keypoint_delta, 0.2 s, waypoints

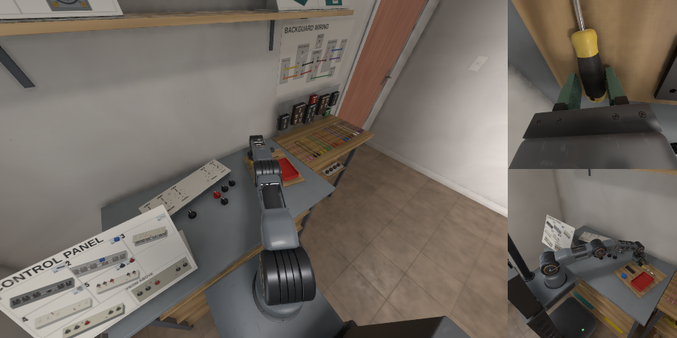R 8 719 793, -2 97 25, 36 24 -90, 41. Base. Camera 750, 0 71 71, 100 0 0

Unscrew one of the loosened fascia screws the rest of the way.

R500482496 B500500500
